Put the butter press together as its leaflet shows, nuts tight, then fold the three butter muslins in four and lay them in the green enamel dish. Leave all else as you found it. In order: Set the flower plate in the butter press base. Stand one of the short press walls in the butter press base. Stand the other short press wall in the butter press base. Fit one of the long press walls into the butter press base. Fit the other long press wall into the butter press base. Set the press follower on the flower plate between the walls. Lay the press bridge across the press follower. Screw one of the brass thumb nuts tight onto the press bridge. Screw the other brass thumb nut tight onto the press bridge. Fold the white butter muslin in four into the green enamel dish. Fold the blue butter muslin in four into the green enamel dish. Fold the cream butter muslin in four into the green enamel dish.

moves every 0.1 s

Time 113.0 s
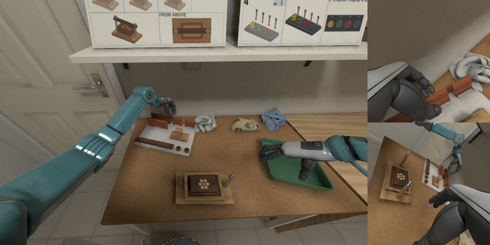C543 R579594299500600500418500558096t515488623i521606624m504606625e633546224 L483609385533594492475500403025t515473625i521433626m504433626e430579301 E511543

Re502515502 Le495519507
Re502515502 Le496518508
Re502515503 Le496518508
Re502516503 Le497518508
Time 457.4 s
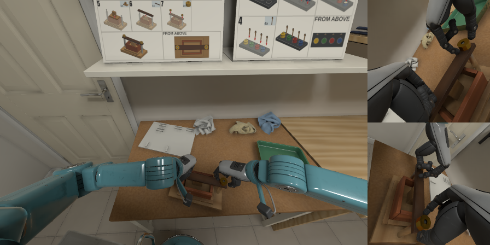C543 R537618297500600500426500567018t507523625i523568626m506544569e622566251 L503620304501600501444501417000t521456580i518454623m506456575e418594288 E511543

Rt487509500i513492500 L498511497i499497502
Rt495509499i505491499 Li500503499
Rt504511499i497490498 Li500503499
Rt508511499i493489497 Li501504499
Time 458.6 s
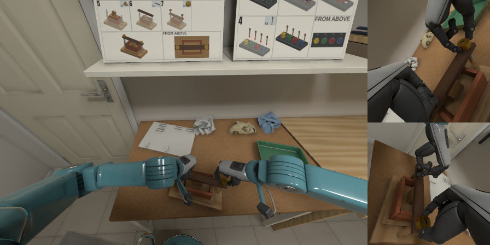C543 R537619297500600500426499567011t511528625i519563626m506544569e622566251 L503621304501600500444501417000t521457581i519461621m506456575e419594288 E511543

Rt510510497 L498512496i500501499
Rt505499500i497501500 Li500499500
Rt503496500i499504500
Rt501495500i499505500 Li499497501
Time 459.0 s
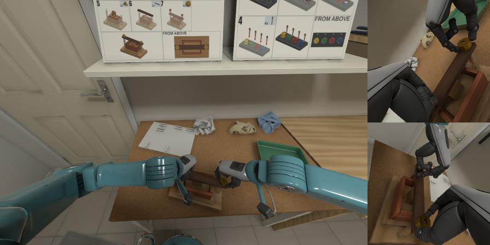C543 R537619297500600500426499567016t517524625i515566626m506544569e622566251 L503621304501600501444501417000t521456580i519461621m506456575e418594288 E511543

Rt497497500i503504500 Li499496502
Rt489500500i509500500 Li499496502
Rt483505500i515495500
Rt484508500i515492500 Li499496502
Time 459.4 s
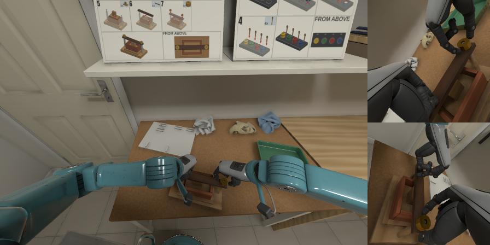C543 R537619297500600500426500567016t503525625i527566626m506544569e622566251 L503621304501600501444501417000t521456580i519460621m506456575e418594288 E511543

Rt492509500i509492500 Li499495502
Rt501510499i500491498
Rt508511499i494489497
Rt508510499i493490497 Li499494502
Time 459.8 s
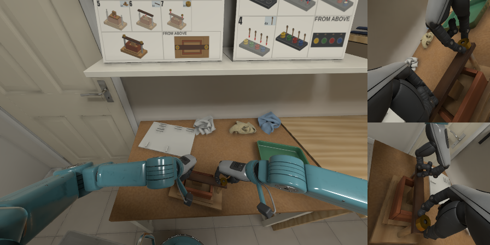C543 R537619297500600500426500567001t501534624i530558625m506544569e622566251 L503621304501600501444501417000t521456580i519460621m506456575e418594288 E511543

Rt509505500i495493498
Ri495494498
Rt510504499i494494497
Rt511505498i493494497
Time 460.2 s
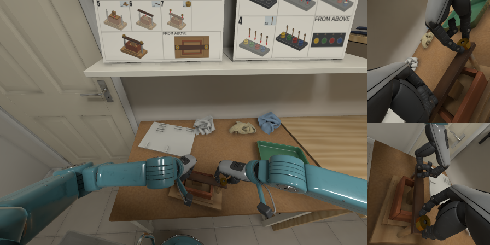C543 R537618297500600500426499567006t504532625i527560626m506544569e622566251 L503621304501600500444501417000t521456580i519459621m506456575e418594288 E511543

Rt512506498i493494497 Li499495503
Rt512507498i493493497 Li499496502
Rt511508497i493492497 Li499497502
Rt510509497 Li499498501
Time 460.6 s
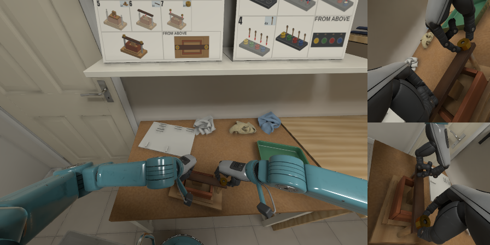C543 R537619297500600500426500567012t513528625i517564626m506544569e622566251 L503621304501600500444501417000t521456580i519460621m506456575e418594288 E511543

hold
Rt503497500i498503500
Rt502495500i499505500
Rt499495500i500505500
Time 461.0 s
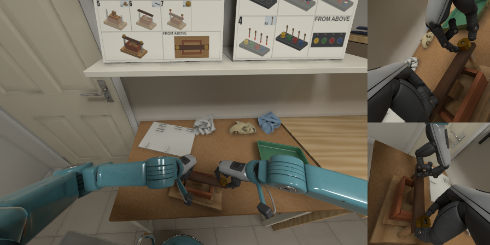C543 R537619297500600500426499567017t517524624i515567626m506544569e622566251 L503621304501600501444501417000t521456580i519460621m506456575e418594288 E511543

Rt492497500i506502500 Li499498501
Rt485502500i513498500
Rt483507500i516493500
Rt488509500i511492500
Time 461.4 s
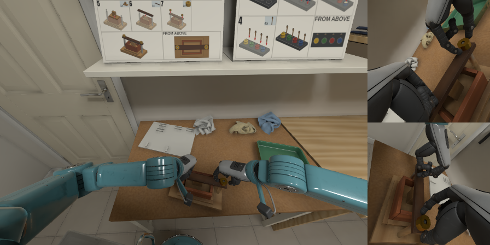C543 R537619297500600500426500567014t500526625i530565626m506544569e622566251 L503621304501600501444501417000t521456580i519460621m506456575e418594288 E511543

Rt497510500i503491500
Rt505511499i496490498 Li500499501
Rt509511499i493489497
Rt509506500i494492498
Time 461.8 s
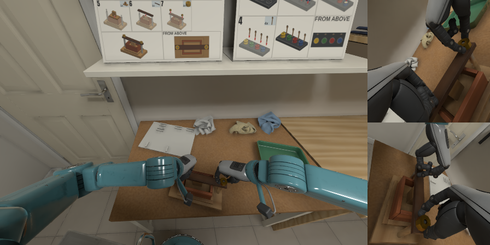C543 R537619297500600500426500567003t501534624i529559626m506544569e622566251 L503621304501600501444501417000t521456580i519461621m506456575e418594288 E511543

Rt509505500i495493498
Rt510505499i495493497 Li499498501
Rt511505499i494493497 Li499497501
Rt512505498i493493497
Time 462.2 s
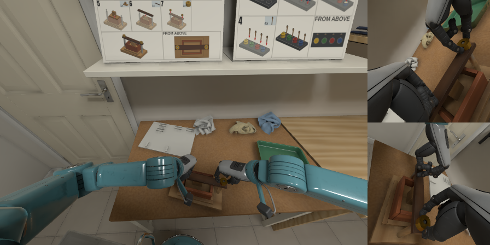C543 R537619297500600500426499567007t504531625i526561626m506544569e622566251 L503621304501600501444501417000t521456580i519461621m506456575e418594288 E511543

Rt512506498i492493497 Li499496502
Rt512508498i493492497
Rt510509498i494491497 Li499496502
Rt509510497
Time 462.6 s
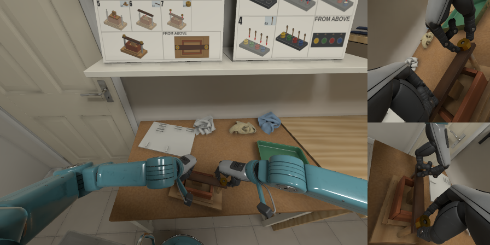C543 R537619297500600500426499567012t514527625i516564626m506544569e622566251 L503621304501600500444501417000t521456580i519461621m506456575e418594288 E511543

Rt504498500i498501500
Rt502495500i499504500 Li499495502
Ri499505500 Li498494502
Rt496497500i504503500 Li498493503
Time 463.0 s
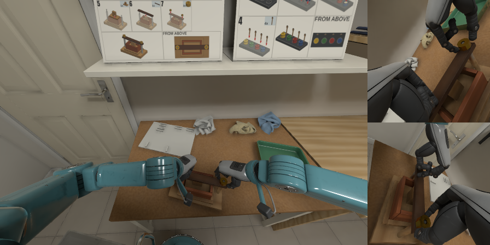C543 R537619297500600500426500567018t516523625i515568626m506544569e622566251 L503621304501600501444501417000t521456580i519460621m506456575e418594288 E511543

Rt488500500i511499500
R500501501t483505500i516494500
Rt485508500i514492500
Rt493509499i506492499
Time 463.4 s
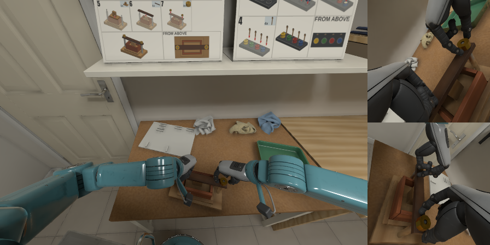C543 R537619297500600500426500567011t499527625i532563627m506544569e622566251 L503621304501600500444501417000t521456580i519460621m506456575e418594288 E511543

Rt502511499i498490498 Li498493503
Rt508512499i493489497 Li498492503
Rt510507500
Rt509505500
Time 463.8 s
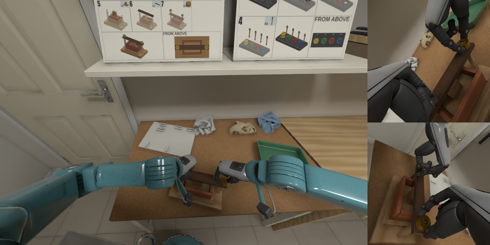C543 R537619298500600501426500567002t501534625i529558626m506544569e622566251 L503621304501600500444501417000t521457581i518459622m506456575e418594288 E511543

Rt509505500i495494498 Li498491502
Rt510505499i494494498 L499512498i498491503
Rt511505498i493494497 Li498490503
Rt513506498i493494497 Li497489503
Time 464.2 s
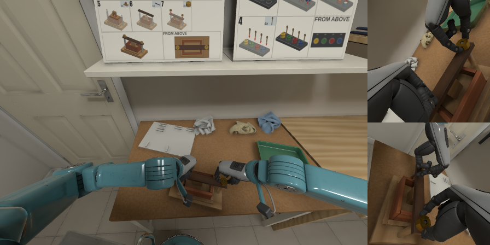C543 R537619297500600500426499567008t505530625i524561626m506544569e622566251 L503621304501600500444501417000t521458581i518459622m506456575e418594288 E511543

Rt513507498i493493497 L499512499i497488503
Rt512509497i493492497 L499511499i497487504
Rt510510497
Rt506500500i497501500 Li497486504
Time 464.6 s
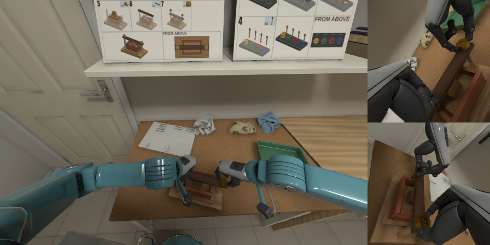C543 R537619298500600501426499567013t514527625i515564626m506544569e622566251 L503621304501600500444501417000t521457581i518458622m506456575e418594288 E511543

Rt504497500i499503500
Rt503495500i499505500 Li497485504
Rt499496500i502503500 Li497484504
Rt491499500i508501500 Li496483504
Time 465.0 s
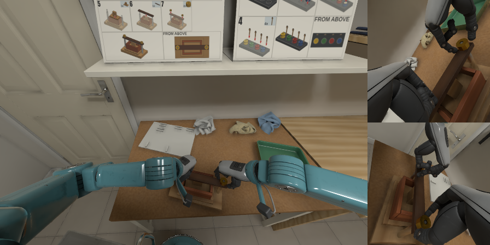C543 R537619297500600500426500567020t516522625i516569626m506544569e622566251 L503621304501600500444501417000t521457581i518458622m506456575e418594288 E511543

Rt484504500i514496500
Rt483508500i515493500 Li496482505
Rt489509500i509492500 Li496482505
Rt499510499i501491499 Li496481505
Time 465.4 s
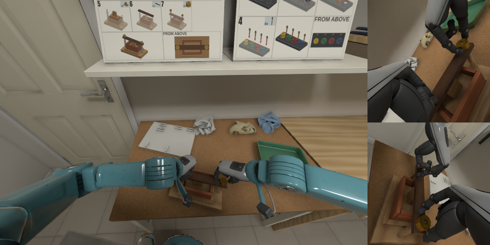C543 R537619297500600501426500567009t498529625i532562626m506544569e622566251 L503620304501600500444501417000t521456580i518457623m506456575e418594288 E511543

Rt507512499i495489498 Li495478505
Rt509511499i493489497
Rt509505500i495493498 L499511500i495477505
Rt509505500i495494498 Li495476505
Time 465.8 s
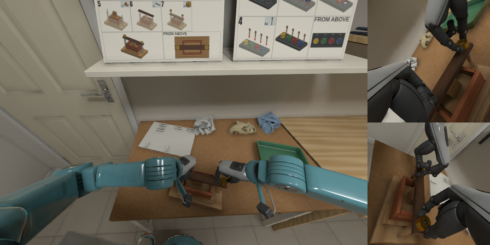C543 R537619298500600501426499567003t501533625i528558626m506544569e622566251 L503620303501600500444500417000t521456580i518456623m506456575e418594288 E511543

Rt510505499i495494497 Li495476505
Rt511505498i494494497 Li495475505
Rt512506498i493494497 L500511501
Rt512507498i493493497 Li495474505
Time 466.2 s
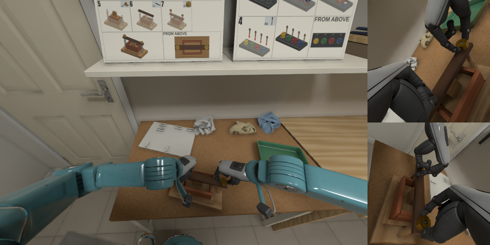C543 R537619298500600501426499567009t507529625i523562626m506544569e622566251 L503620303501600500444500417000t521456580i518456623m506456575e418594288 E511543

Rt512508498i494492497 Li495473505
Rt511509497i495491497 Li495472505
Rt509510497 L500510502i495471505
Rt504498500i497502500
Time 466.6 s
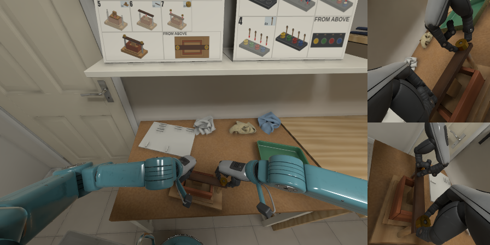C543 R537619298500600501426499567012t515527625i515564626m506544569e622566251 L503620303501600500444500417000t521456580i518454624m506456575e418594288 E511543

Rt503495500i499505500 Li494471504
Rt501495500i500505500 L500511502
Rt494497500i505503500 Li495471504
Rt486502500i512499500
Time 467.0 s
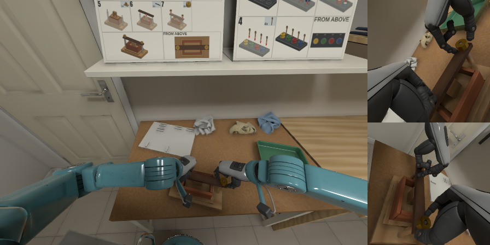C543 R537619298500600501426499567019t513522625i518569626m506544569e622566251 L503620303501600500444500417000t521456580i517453624m506456575e419594288 E511543

Rt483506500i516494500
Rt487509500i513492500 L500510503
Rt495509499i505491499
Rt504511499i497490498
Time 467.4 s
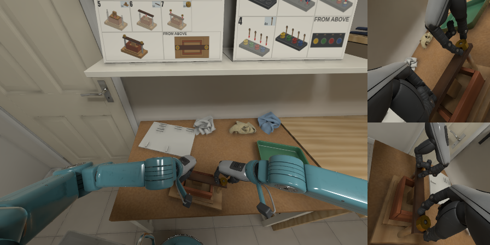C543 R537619298500600501426499567005t499532625i532560626m506544569e622566251 L503620303501600500444500417000t521456580i517451625m506456575e418594288 E511543

Rt508511499i493489497
Rt509506500i494492498
Rt509505500i495493498 Li495474503
Rt510505500i495494498
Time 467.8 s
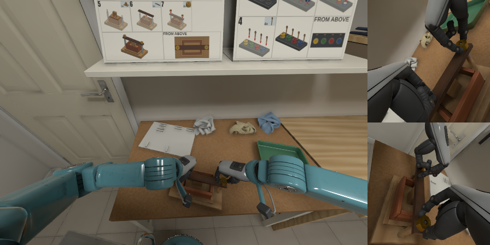C543 R537619298500600501426499567004t502532625i528558626m506544569e622566251 L503620303501600500444501417000t521456580i517451625m506456575e419594288 E511543

Rt510506499i494494498 Li495475503
Rt511506498i493494497
Rt512507498i493494497
Rt512508498i493493497 Li495476503
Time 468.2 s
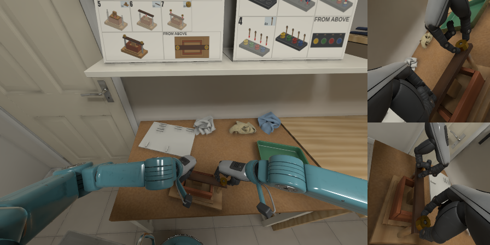C543 R537619298500600501426499567010t509528625i522563626m506544569e622566251 L503620303501600500444501417000t521456580i517451625m506456575e418594288 E511543

Rt510509497i494491497
Rt509510497
Rt504499500i497501500 Li496477503
Rt502496500i499504500
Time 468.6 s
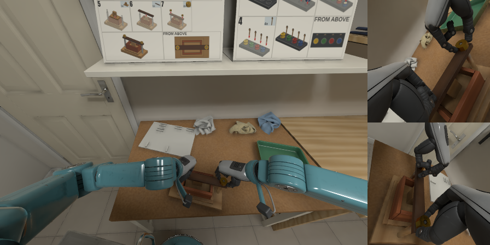C543 R537619298500600501426499567014t515526625i515565626m506544569e622566251 L503620303501600500444501417000t521456580i517451625m506456575e418594288 E511543

Rt500495500i499505500
Rt496496500i503503500
Rt490500500i510500500 Li496478503
Rt485505500i515495500
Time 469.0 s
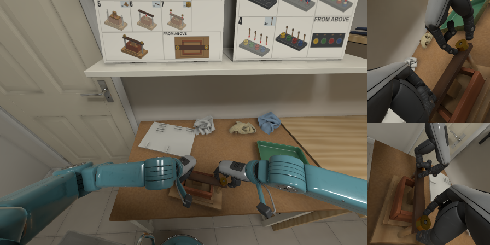C543 R537619298500600501426500567018t509523625i522568626m506544569e622566251 L503620303501600500444501417000t521456580i517451625m506456575e418594288 E511543

Rt485508500i514493500
Rt492509499i507492499 Li496479503
Rt501510499i499491498
Rt508511499i495489498
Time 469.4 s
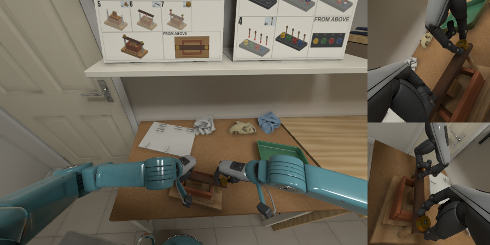C543 R537619298500600501426500567003t500533624i530558625m506544569e622566251 L503620303501600500444501417000t521456580i517451625m506456575e418594288 E511543

Rt509510500i494490498 Li496479503
Rt508505500i495493498
Rt508505500 Li496480503
Ri496494498
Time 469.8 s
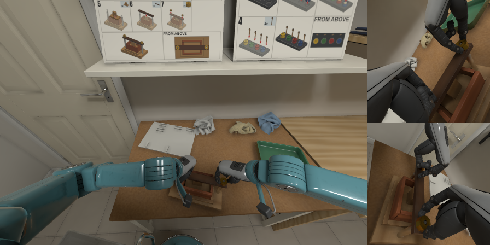C543 R537619298500600501426499567003t502533625i529558626m506544569e622566251 L503620303501600500444501417000t521456580i517451625m506456575e418594288 E511543

Rt508506500
Ri496494498
Rt509506499 Li496480503
Ri496493497
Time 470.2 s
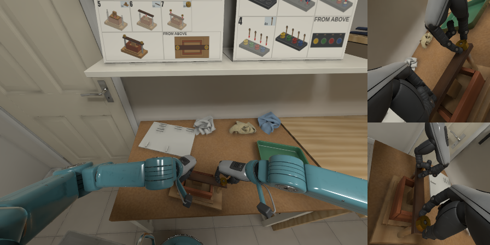C543 R537619298500600501426499567005t503532625i527559626m506544569e622566251 L503620303501600500444501417000t521456580i517451625m506456575e418594288 E511543

Ri496493497 Li496481503
hold
Rt498498500i501502500
Rt497496500i504504500
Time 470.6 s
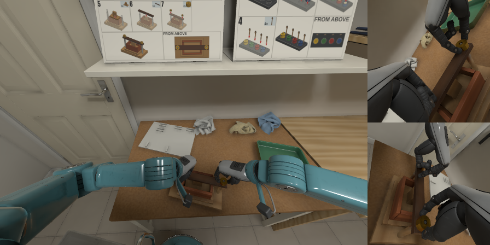C543 R537619298500600501426499567008t503530625i527561626m506544569e622566251 L503620303501600500444501417000t521456580i517452625m506456575e418594288 E511543

Rt497497500
Rt497499500i504501500
Rt496501500i503499500
Rt496503500i503497500
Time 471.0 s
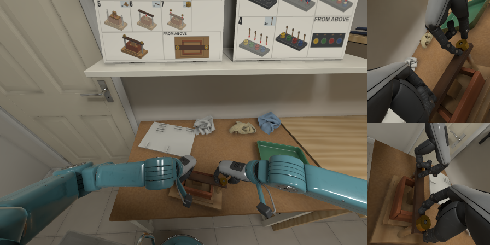C543 R537619297500600501426500567010t498528625i532563626m506544569e622566251 L503620303501600500444501417000t521456580i517452625m506456575e418594288 E511543

Rt498504500i501496500 Li496481503
Rt503506500i498494499
Rt507509499i494491498
Rt510510499i493490497 Li497482503
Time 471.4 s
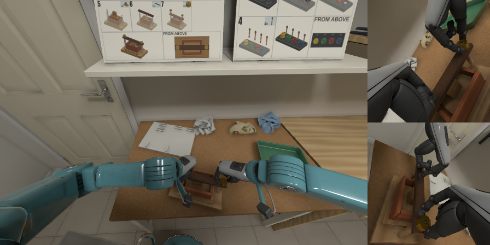C543 R537619297500600501426500567002t500534625i530557625m506544569e622566251 L503620303501600500444501417000t521456580i517452625m506456575e418594288 E511543

Rt510506500i495493498
Rt509505500
hold
Ri496493498
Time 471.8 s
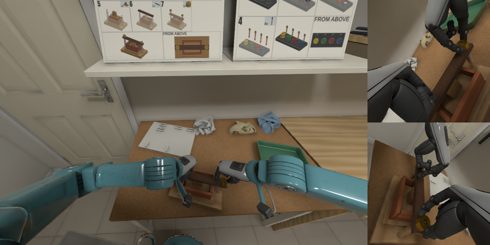C543 R537619298500600501426499567003t502533625i529558626m506544569e622566251 L503620303501600500444501417000t521456580i517452625m506456575e418594288 E511543

Rt507506500
hold
hold
hold
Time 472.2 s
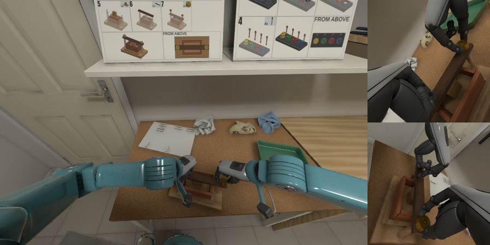C543 R537619298500600501426499567004t502532625i529558626m506544569e622566251 L503620303501600500444501417000t521456580i517452625m506456575e418594288 E511543

hold
Rt504508499
Rt500503499i500498499
Rt496499500i504503500
Rt496497500i503504500
Rt502494500i499506500
Rt509492500i492508500
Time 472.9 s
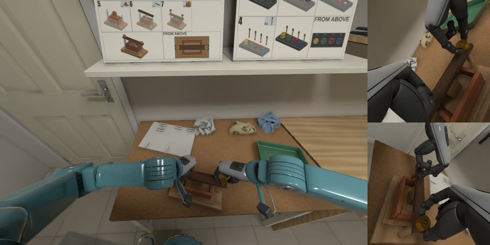C543 R537619297500600501426500567010t500529625i530563626m506544569e622566251 L503620303501600500444501417000t521456580i517452625m506456575e418594288 E511543

Rt514492500i486507500
Rt501500500i499500500
Rt499502500i502499500m500500501 Li497482504
Rt504500500i497502500m500499504
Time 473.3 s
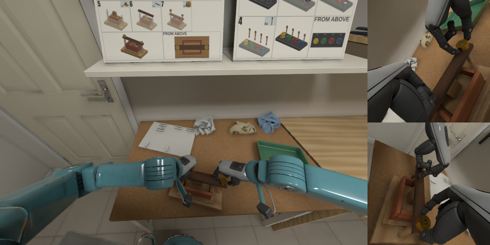C543 R537619297500600501426500567015t506526625i525567626m506544570e622566251 L503620303501600500444501417000t521456580i517452625m506456575e418594288 E511543

Rt509498499i491504499m500499505
Rt508497499 Li497484504
hold
Rt501503500i498500500
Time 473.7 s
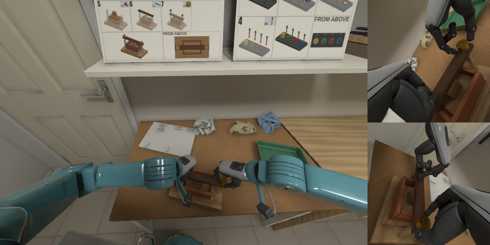C543 R537619297500600501426500567019t515523624i516570625m506543574e622566251 L503620303501600500444501417000t521456580i517452625m506456575e418594288 E511543

Rt501505500i499497500
Rt500505500i499496500
Rt500500499i500495500
Rt500499500i500495500
Ri500498500
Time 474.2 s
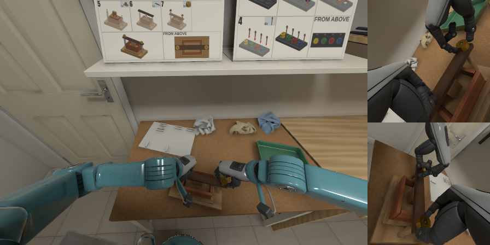C543 R537619298500600501426499567015t515525624i515566626m507543574e622566251 L503620303501600500444501417000t521456580i517452625m506456575e418594288 E511543

Rt500505499i500497499
Rt501509498i501493498m500500497
Rt501512497i502490497
Rm500500497
Rm500500497
Ri501491498m500500497 Li497484503
Rt500507499i500494499m500500497
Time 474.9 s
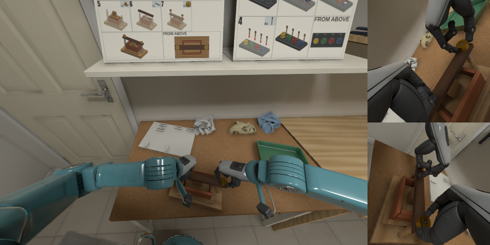C543 R537619297500600501426500567012t515527624i516565625m507543569e622566251 L503620303501600500444501417000t521456580i517452625m506456575e418594288 E511543

Rt500504499i500497499m500500497
Rt500504500m500500497
Rm500501498 L499511501
hold
hold
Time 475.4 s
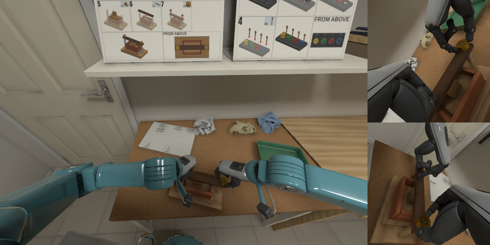C543 R537619297500600500426500567014t515526625i516566625m507544566e622566251 L503620303501600500444501417000t521456580i517453624m506456575e418594288 E511543

hold
hold
Li497483504
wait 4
R500501502
hold
Li497484503
Rt500506498i500495499m500500501
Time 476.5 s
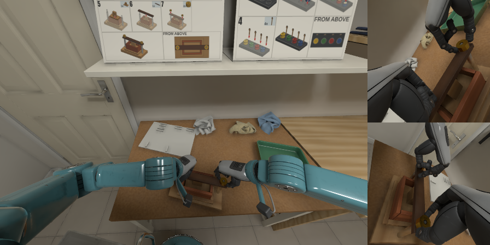C543 R537619298500600500426500567014t515526625i516566625m507544566e622566251 L503620304501600500444501417000t521456580i517452624m506456575e418594288 E511543

hold
Rt501512497i501489497 Li497483503
Rt500502500i501499499m500500501
Rt500495500i501505500m500500502
Rt497495500i504505500m500500503
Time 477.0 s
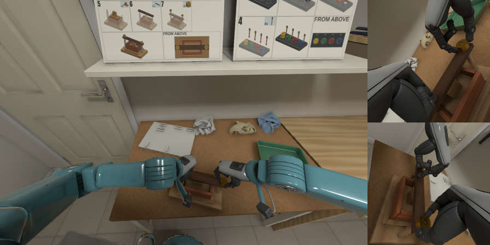C543 R537619298500600501426500567015t515525624i516566625m507544567e622566251 L503620303501600500444501417000t521456580i517453624m506456575e418594288 E511543

Rt490498500i509502500m500500503
Rt485504500i514496500
Rt485508500i514493500m500500502
Rt492509500i508492500
